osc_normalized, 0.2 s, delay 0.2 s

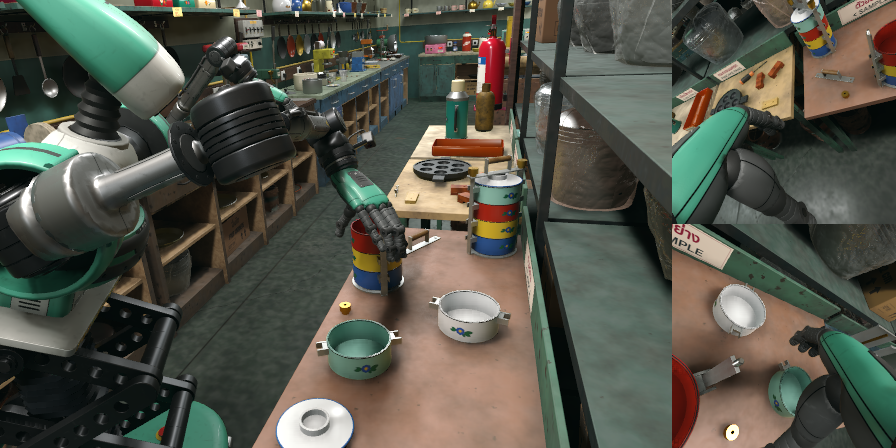R 568 -48 147, -9 -7 -99, 61 -79 0, 96, tips 15 -24 116, 21 118 117, 4 118 118, -13 119 114, -28 114 95. L 425 362 275, 0 0 -100, -100 0 0, 96, tips 15 12 123, 23 -106 124, 6 -106 125, -10 -40 66, -22 -39 60. Base. Camera 433 -803 507, 10 92 -38, 99 -13 -6

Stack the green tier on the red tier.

[-0.082, -0.229, -0.120, -0.001, -0.010, -0.265, -1.00, 0.000, 0.000, 0.000, 0.000, 0.000, 0.000, 0.000, 0.000, 0.000, 0.000, 0.000, 0.000, 0.000, 0.000, 0.000, 0.000, 0.000, 0.000, 0.000, 0.000, 0.000, -1.00, 0.000, 0.000, 0.000, 0.000, 0.000, 0.000, 0.000, 0.000, 0.000, 0.000, 0.000, 0.000, 0.000, 0.000, 0.000, 0.000, 0.000, 0.000]
